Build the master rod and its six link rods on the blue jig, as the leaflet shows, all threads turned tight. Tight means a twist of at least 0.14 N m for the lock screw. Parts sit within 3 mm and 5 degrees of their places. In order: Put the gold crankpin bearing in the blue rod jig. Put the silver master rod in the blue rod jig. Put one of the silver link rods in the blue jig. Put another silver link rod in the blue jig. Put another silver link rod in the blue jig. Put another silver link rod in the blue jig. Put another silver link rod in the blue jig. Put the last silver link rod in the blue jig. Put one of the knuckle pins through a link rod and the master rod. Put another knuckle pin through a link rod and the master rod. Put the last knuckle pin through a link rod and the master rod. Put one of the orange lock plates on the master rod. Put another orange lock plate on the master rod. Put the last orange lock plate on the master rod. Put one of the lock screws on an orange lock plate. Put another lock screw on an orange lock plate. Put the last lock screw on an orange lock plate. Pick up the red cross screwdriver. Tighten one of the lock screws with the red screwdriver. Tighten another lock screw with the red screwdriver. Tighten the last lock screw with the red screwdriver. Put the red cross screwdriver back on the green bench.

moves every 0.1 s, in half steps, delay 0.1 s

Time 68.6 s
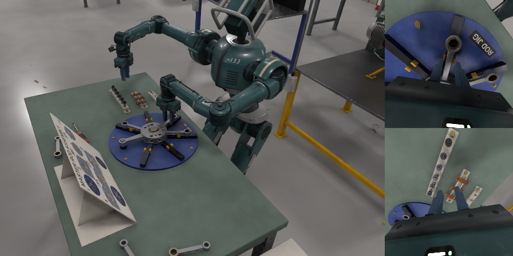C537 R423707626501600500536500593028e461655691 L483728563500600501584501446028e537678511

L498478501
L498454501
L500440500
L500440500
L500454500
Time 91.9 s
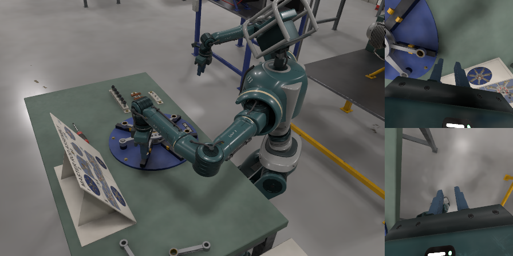C537 R523713661490598518553490584028e599649674 L466707479500600500491500400028e522666430

E667497
E664497
E653497
E635497
E613497
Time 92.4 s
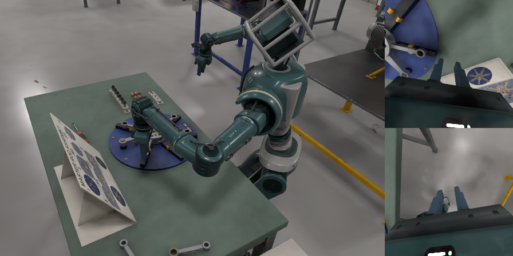C537 R523713661490598518553490584028e599649674 L466707479500600500491500400028e522666430

E586498
E555499
hold
hold
hold
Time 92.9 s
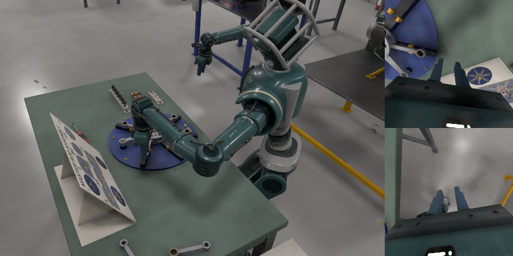C537 R523713661490598518553490584028e599649674 L466707479500600500491500400028e522666430

hold
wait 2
L502500496500500500504
L512502477501498498500
L526506455499494497500
L542510425500490496500
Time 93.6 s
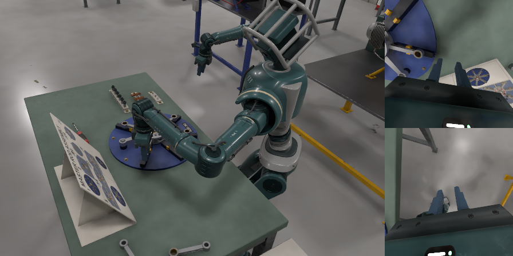C537 R523713661490598518553490584028e599649674 L468707475501600500492500400032e524665429

L554514402501486494500
L559514391501486494500
L560514389502486492500
L561514392502486492500
L560514389499486493500e584488481
